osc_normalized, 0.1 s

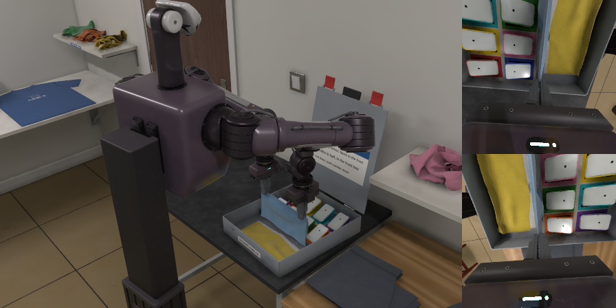R 410 -169 145, 0 0 -100, 98 -20 0, 2. L 451 25 145, 0 0 -100, -98 20 0, 2. Base. Camera -712 -973 1137, 62 62 -48, 68 -73 -6

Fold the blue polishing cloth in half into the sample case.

[-0.013, 0.002, -0.043, 0.000, 0.000, 0.000, 0.95, -0.011, 0.001, -0.046, 0.000, 0.000, 0.000, 0.95, 0.000, 0.000, 0.000]
